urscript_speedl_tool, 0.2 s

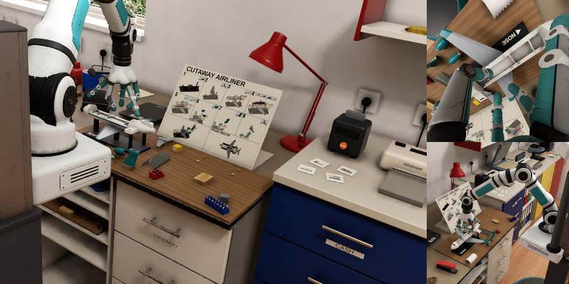R -261 514 1453, 0 100 2, 55 -2 84, 42, tips 0 -28 146, 112 -37 130, 17 23 147, -17 24 146, -112 -37 129. Base. Camera 661, 5 39 92, 99 -13 0

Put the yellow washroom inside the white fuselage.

speedl(in_tool([-0.113, 0.055, -0.070, -0.44, 0.25, 0.23]), a=5)
rq_move(186)
set_thumb([0.000, 0.000, 0.000])
set_index([-0.006, 0.004, 0.004])
set_middle([0.000, 0.000, 0.000])
set_ring([0.000, 0.000, 0.000])
set_little([0.000, 0.000, 0.000])
set_base([0.000, 0.000, 0.00])
